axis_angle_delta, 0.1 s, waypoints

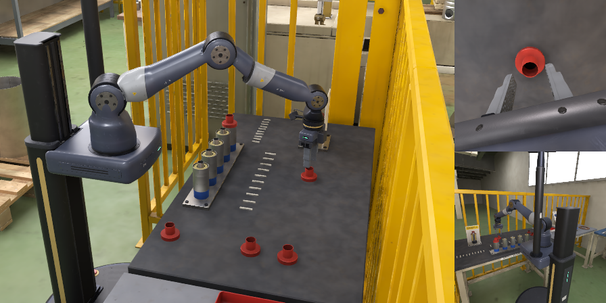R 669 200 68, 0 0 -100, 27 96 0, 46. Base. Camera 813 -1412 908, -23 86 -45, 97 26 0

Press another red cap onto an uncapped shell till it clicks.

position: 0.0 0.0 -2.0; rotation: 0.50 0.53 0.68 0.9
base: 0.0 0.0 0.0
